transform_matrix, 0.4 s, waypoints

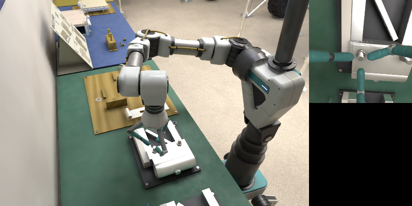R 520 45 75, 0 0 -100, -93 37 0, 29, tips 0 -20 167, 18 10 168, -18 11 167. Base. Camera 658 509 730, -21 -72 -66, -96 28 0
matrix: -0.374 -0.927 0.002 0.520 -0.927 0.374 0.004 0.045 -0.005 0.000 -1.000 0.075; gripper: 0.029; thumb: 0.000 -0.020 0.167; index: 0.018 0.010 0.168; middle: -0.018 0.011 0.167
base: 0.000 0.000 0.000

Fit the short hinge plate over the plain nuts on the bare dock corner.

matrix: -0.374 -0.927 0.001 0.520 -0.927 0.374 0.004 0.046 -0.004 0.000 -1.000 0.106; thumb: 0.000 -0.021 0.167; index: 0.019 0.010 0.168; middle: -0.017 0.011 0.168
